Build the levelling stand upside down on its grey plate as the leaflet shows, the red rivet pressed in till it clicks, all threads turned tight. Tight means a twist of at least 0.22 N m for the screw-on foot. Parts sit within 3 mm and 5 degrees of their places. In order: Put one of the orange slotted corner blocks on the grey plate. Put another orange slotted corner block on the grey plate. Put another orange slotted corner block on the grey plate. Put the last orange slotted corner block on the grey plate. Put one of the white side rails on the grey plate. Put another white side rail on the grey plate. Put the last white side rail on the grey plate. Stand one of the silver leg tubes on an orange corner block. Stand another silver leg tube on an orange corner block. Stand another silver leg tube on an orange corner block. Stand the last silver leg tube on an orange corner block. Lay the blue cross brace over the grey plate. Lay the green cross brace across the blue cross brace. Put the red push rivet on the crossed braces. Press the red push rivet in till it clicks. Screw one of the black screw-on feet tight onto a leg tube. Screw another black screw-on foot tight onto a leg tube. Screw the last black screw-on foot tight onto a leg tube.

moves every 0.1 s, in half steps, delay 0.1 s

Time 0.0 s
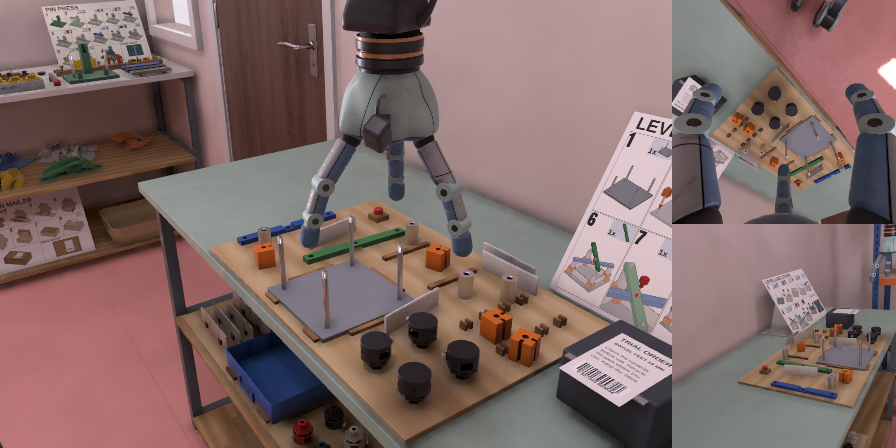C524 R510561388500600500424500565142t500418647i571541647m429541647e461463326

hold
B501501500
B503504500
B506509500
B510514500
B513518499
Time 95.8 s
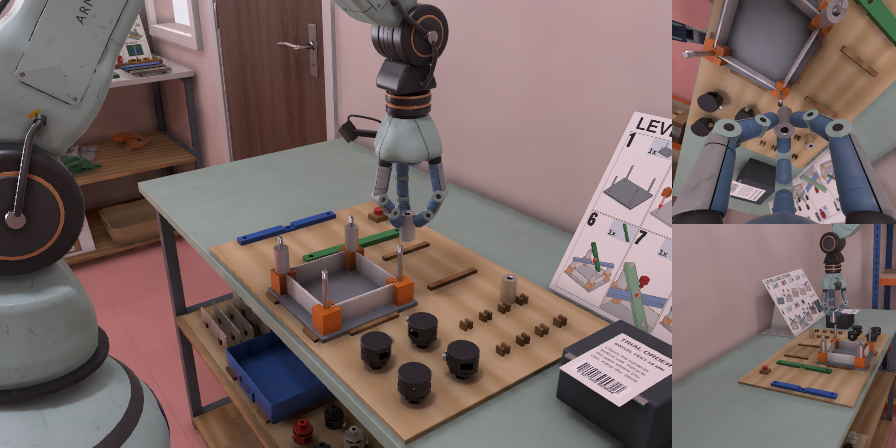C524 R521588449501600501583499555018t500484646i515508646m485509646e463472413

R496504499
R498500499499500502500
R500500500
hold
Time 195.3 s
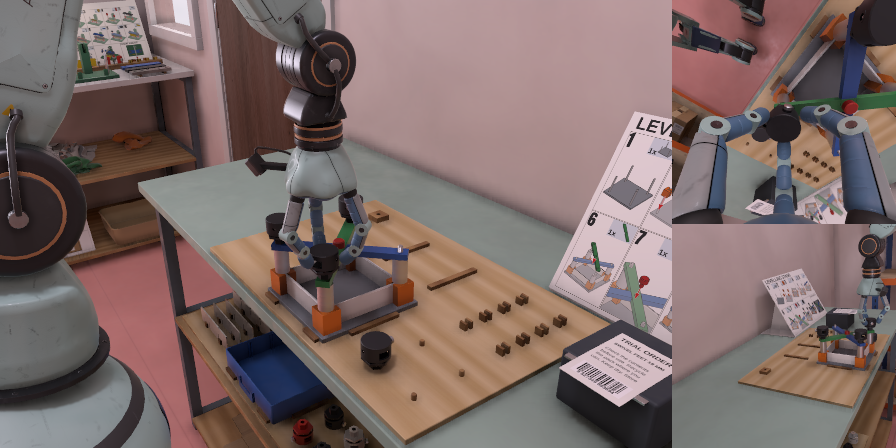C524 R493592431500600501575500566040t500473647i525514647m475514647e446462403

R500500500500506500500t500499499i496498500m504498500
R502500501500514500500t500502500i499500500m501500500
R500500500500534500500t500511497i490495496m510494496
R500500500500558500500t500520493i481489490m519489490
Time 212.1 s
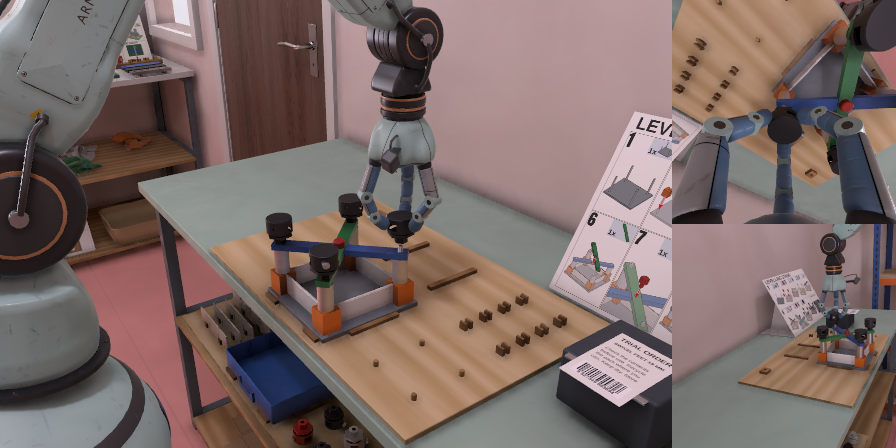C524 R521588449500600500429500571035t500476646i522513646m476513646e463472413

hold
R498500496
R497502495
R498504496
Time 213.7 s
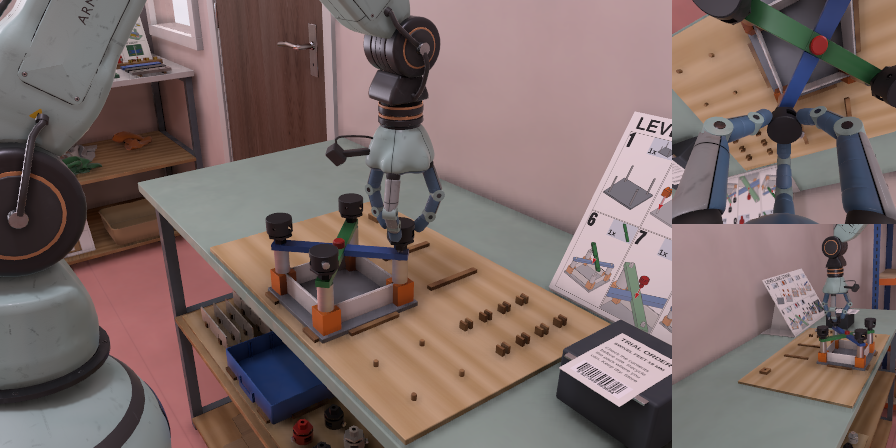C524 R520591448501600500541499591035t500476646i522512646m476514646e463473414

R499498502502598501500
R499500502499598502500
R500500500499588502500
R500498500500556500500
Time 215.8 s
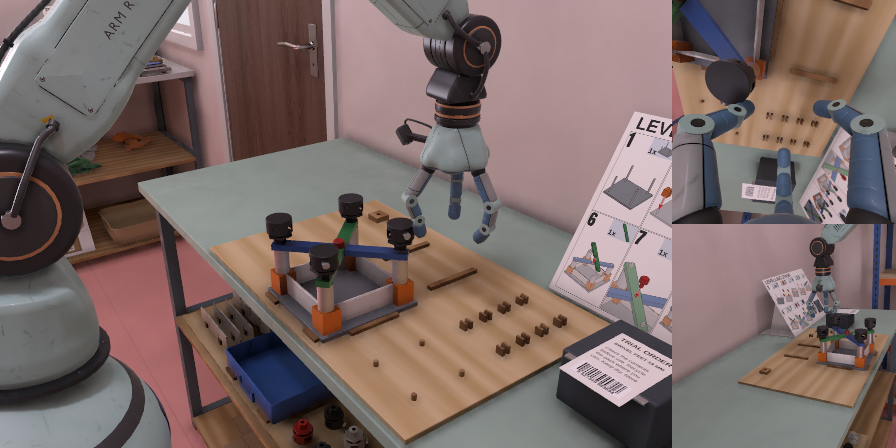C524 R536591446500600501597499525076t500455647i539523647m460523647e473479414

R444500490t500499500
R445500514t500497500
R459500538
R476500555t500497500
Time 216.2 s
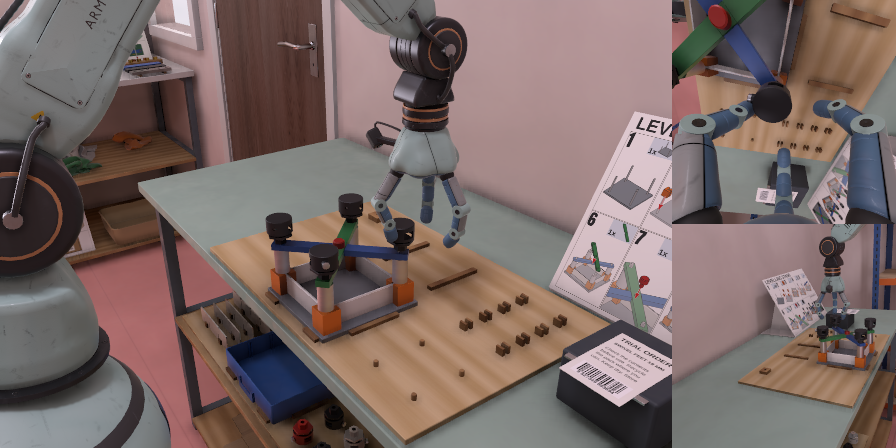C524 R525591448501600501597499525075t500455647i539523647m460523647e466475414

R503502557
R528502551t500498500
R548502533
R556502510t500501500
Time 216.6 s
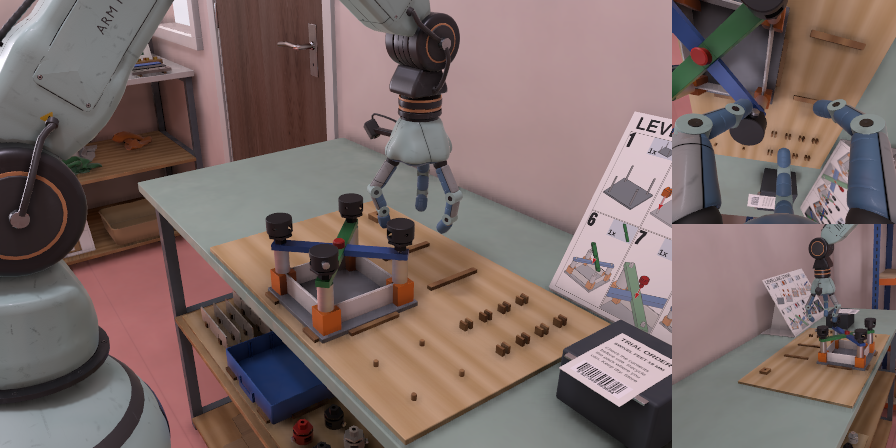C524 R530591458500600500597500525078t500451647i539523647m460523647e471480419

R554500482t500503500
R544500461
R521502445t500502500
R496502438
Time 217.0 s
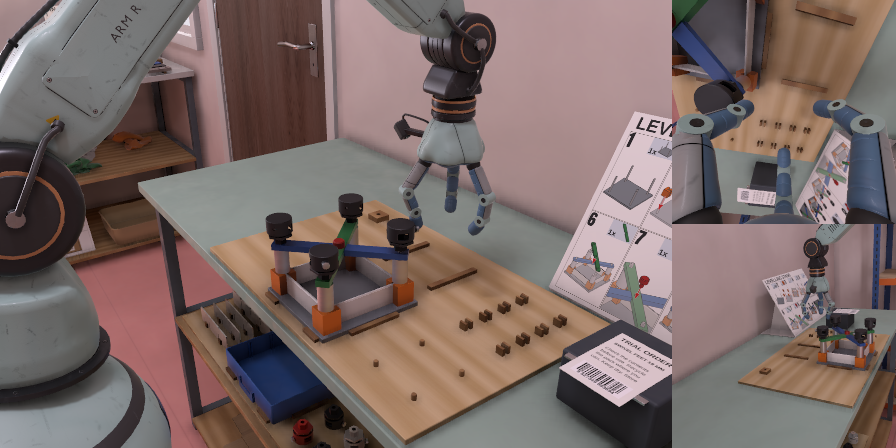C524 R539591452500600501597500525076t500454647i539523647m460523647e475482417

R469500449
R451500468
R444500493t500498500
R445500517t500497500
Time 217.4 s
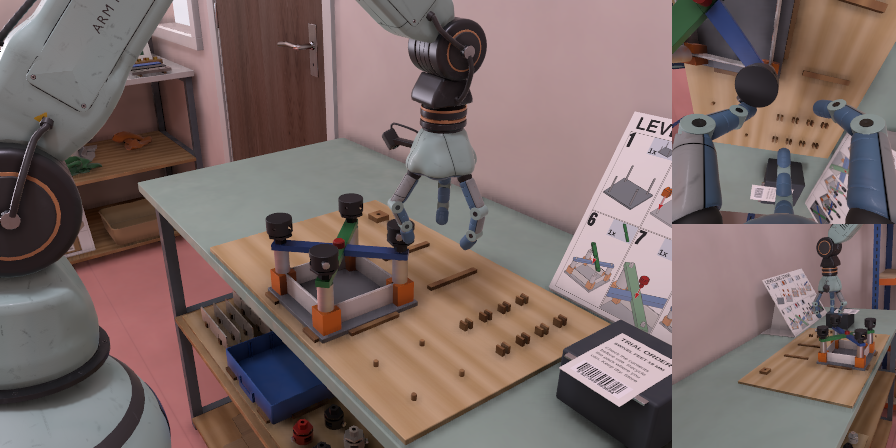C524 R532591444500600501597499525074t500457646i539523647m460523647e471477413

R460500540
R480500553t500497500
R507502555
R531502551t500498500
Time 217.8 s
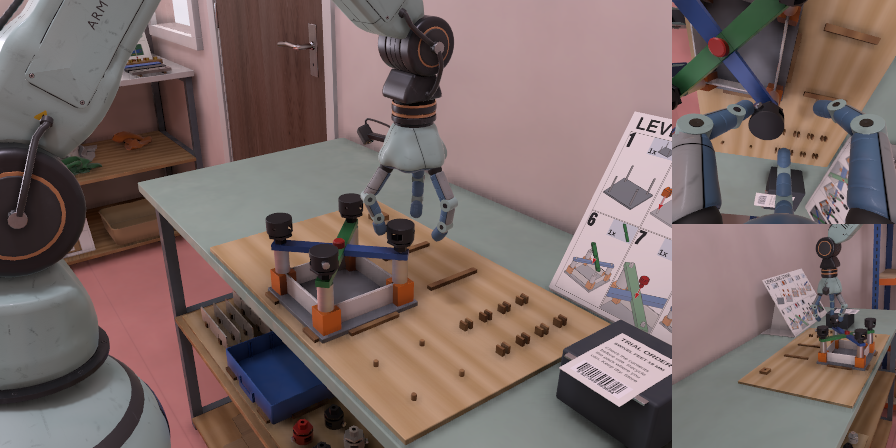C524 R525591454500600500597500525077t500453646i539523647m460523647e467476417

R549502532
R556502510t500501500
R554500482t500503500
R541500459t500504500
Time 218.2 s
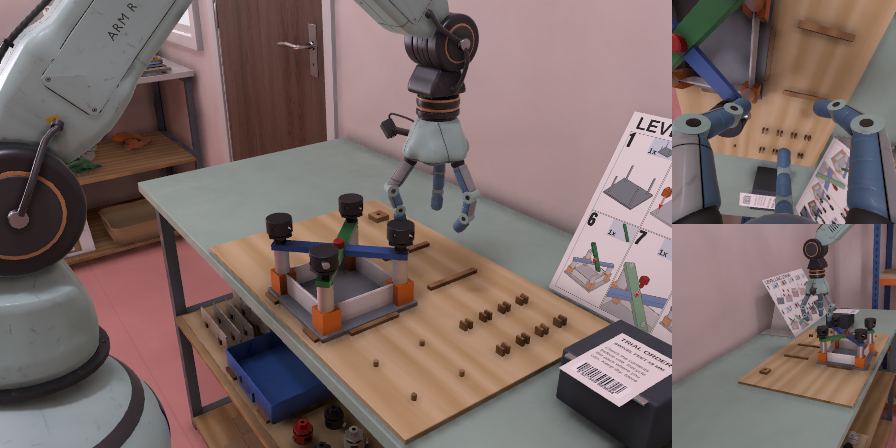C524 R536591457500600500597500525077t500452646i539523647m460523647e474482419

R518502443
R494502438t500501500
R468500451
R451500471
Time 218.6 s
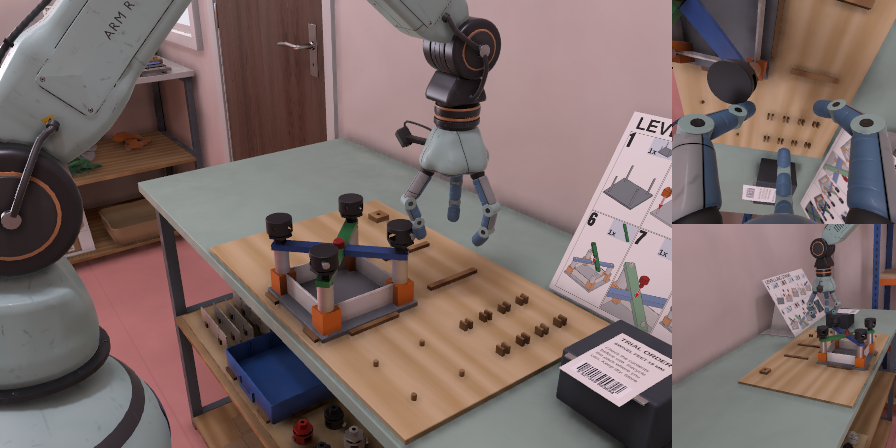C524 R536592446500600501597500525074t500456646i539523647m460523647e473479414

R443500495t500498500
R445500520t500497501
R462500541t500497501
R478500552t500497501
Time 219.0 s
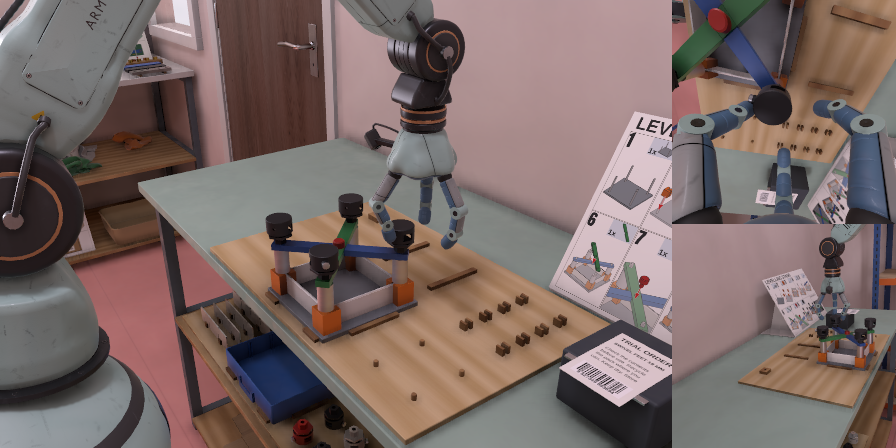C524 R525592449501600501597499525075t500455647i539523647m460523647e467475415

R491502536
Rt500498500
R502500501
Rt500500499
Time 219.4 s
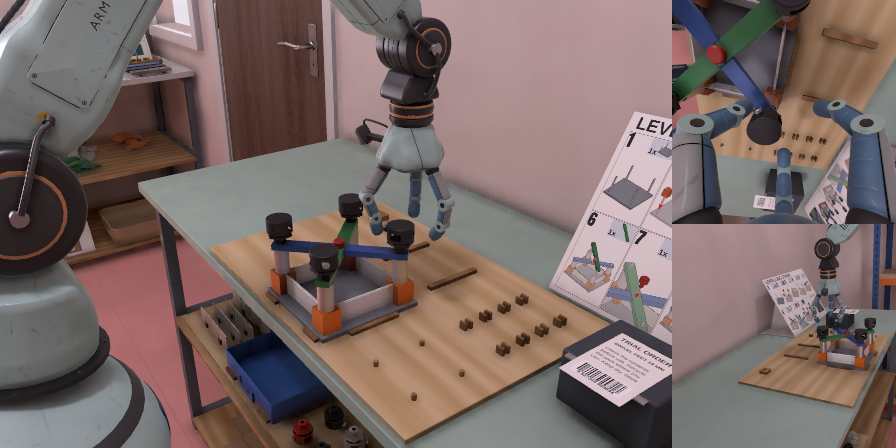C524 R524592453500600500597500525077t500452647i539523647m460523647e467476416

R503500505t500501499
R516500521t500502499
R534500535
R551500526t500505500
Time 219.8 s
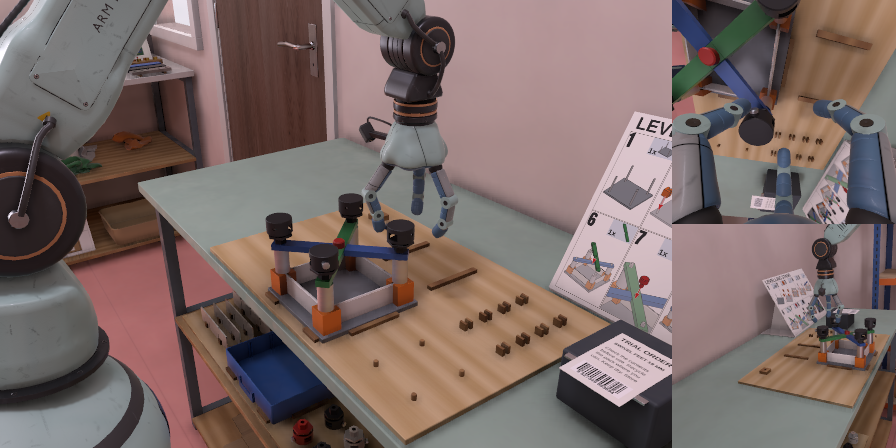C524 R527592457500600500597500525078t500450646i539523647m460523647e469478419

R559502507t500505500
R553502479t500505500
R541502456t500505500
R517500444
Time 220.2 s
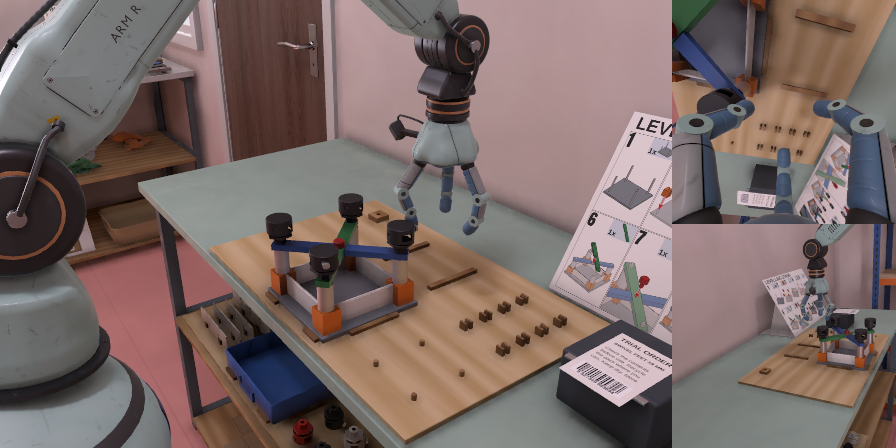C524 R539592454500600500597500525075t500455646i539523647m460523647e475482418

R490500443t500501500
R465500454t500499500
R449500471t500497500
R443500497t500496501
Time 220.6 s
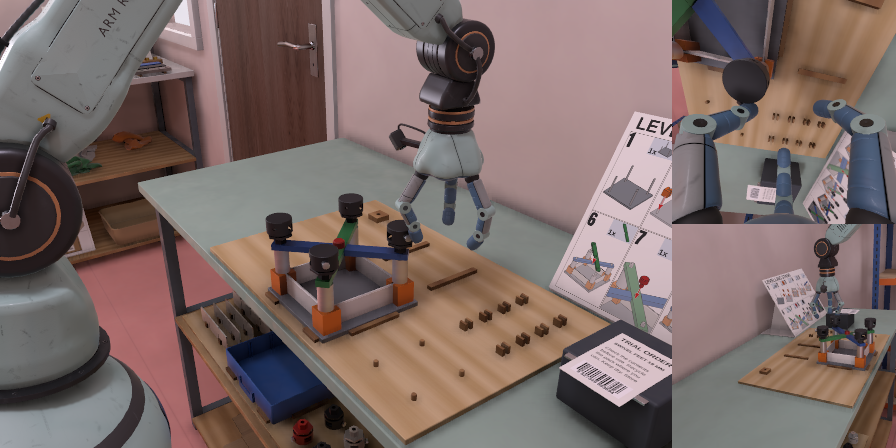C524 R533592444500600501597499525073t500458646i539523647m460523647e471477413

R446502523t500495501
R462502544t500494501
R480500553
R494500536
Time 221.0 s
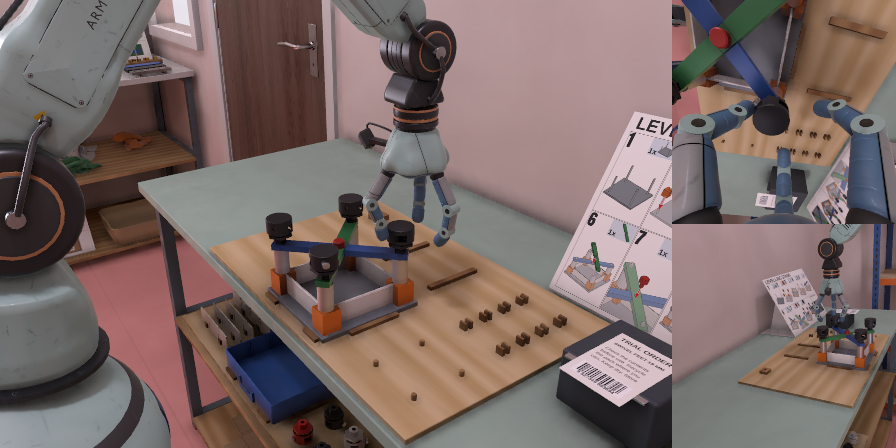C524 R524592452500600500597499525077t500453647i539523647m460523647e467476416

R499500514
hold
Rt500501499
R501500498500498500500t500499499i496498500m504498500
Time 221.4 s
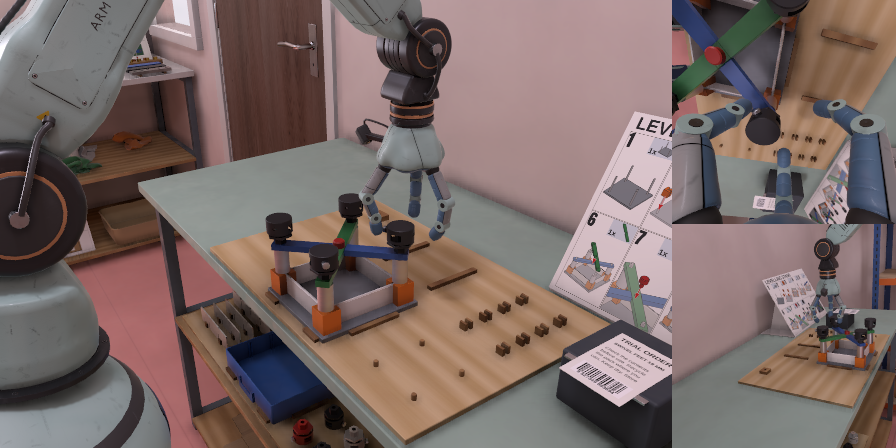C524 R524592454500600500597500525078t500451647i539523647m460523647e467476417

R495500491500480500500t500500499
R487498481500460500500i496497500m504498500
R480498476500450500500i496497500m504497500
R482498478500452500500i495497500m504497500
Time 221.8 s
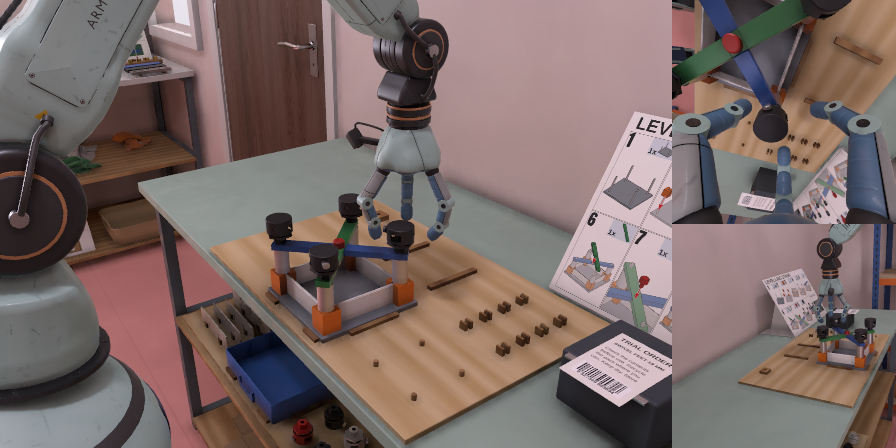C524 R522592450500600501587500548072t500451646i535520647m464521647e465474415

R490500487500472500500m504497500
R498500496500492500500i495498500m504498500
Ri495498500m505498500
Ri495497500m505498500
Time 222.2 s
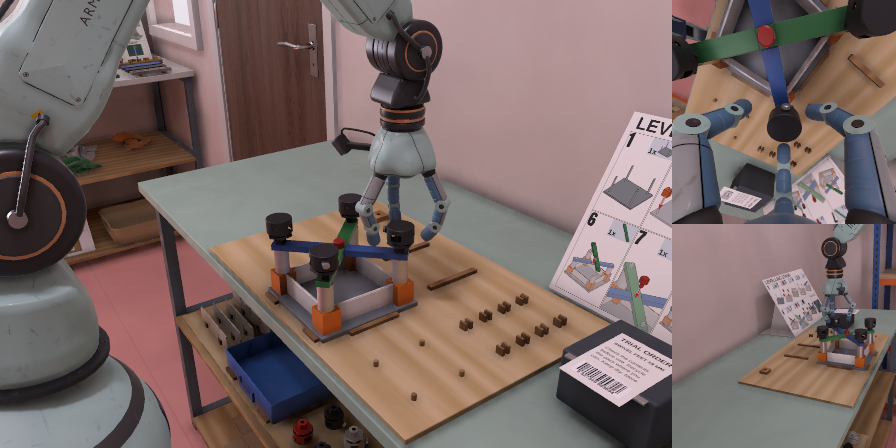C524 R520592449500600501581499559065t500451646i531518647m468518647e464473414

Ri495497500m504498500
Ri495497500m504497500
Ri495497500m504497500
Ri495497500m504497500
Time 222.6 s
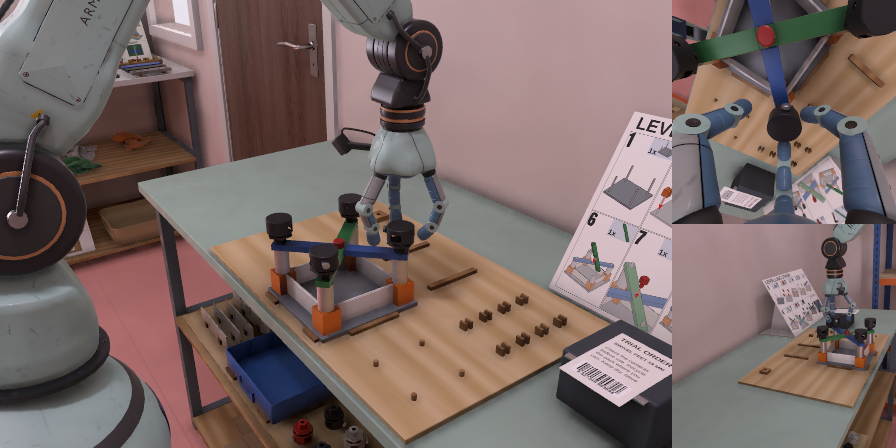C524 R520592449500600501581499559056t500451646i524514647m473515647e464473414

Ri495497500m504498500
Ri499500500m504498500
Rm504498500
Ri500500499m504498500
R500500500500504500500t500506500i491495497m506497498
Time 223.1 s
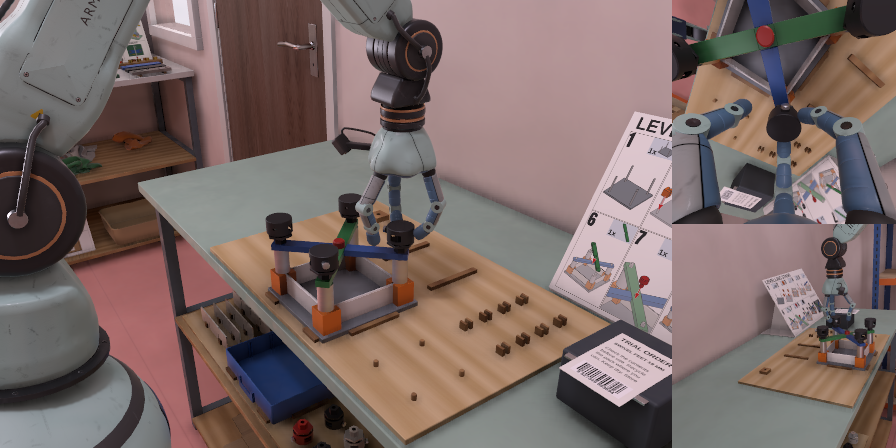C524 R520592449500600501581499559052t500451646i523514647m477513647e464473414

R500500500500514500500t500514499i482489492m515491493
R500500500500536500500t500522496i473485485m524486486
R498500499500558500500t500520495i472485483m526485484
R495498496499584502500t500512496m525486485
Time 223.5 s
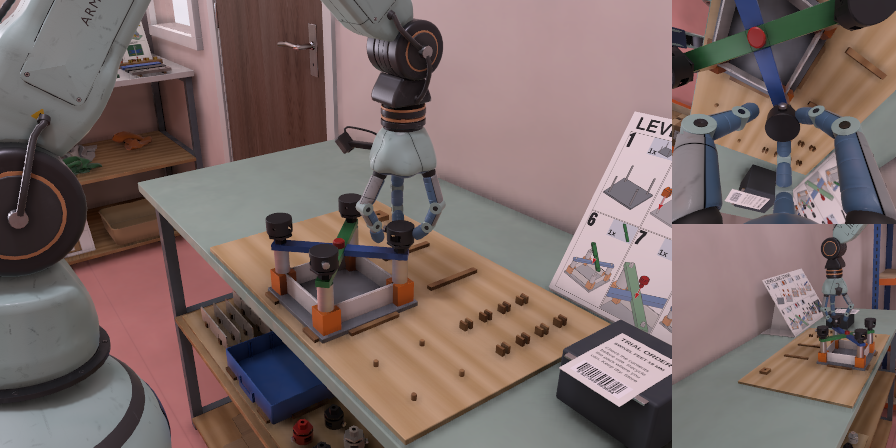C524 R521592449501600501590499543036t500468644i521509646m479511646e464473414

R494498495499606502500t500505498
R494498498500614500500t500504499
R494498498502614501500
R493496499502612501500i473489485
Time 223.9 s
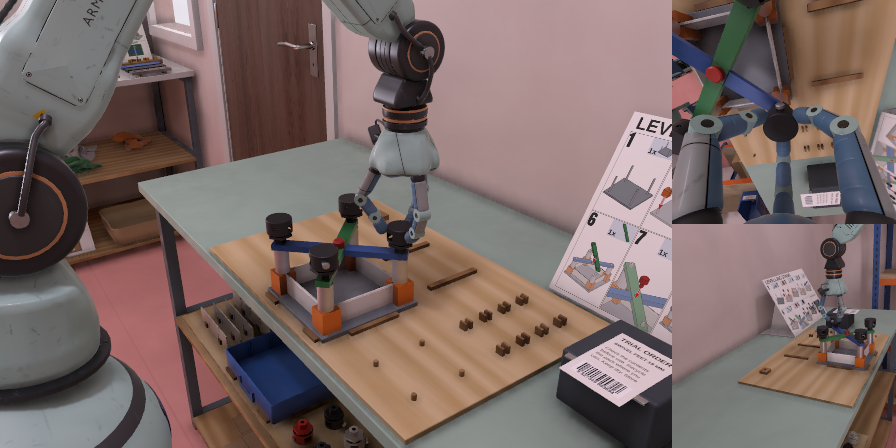C524 R521592449501600500594499467034t500471643i521508646m479511646e464473414

R493496502500616500500
R493498502500616500500i472490485
R495496503502612501500i472491485
R496496505502602501500i471493485m522483486
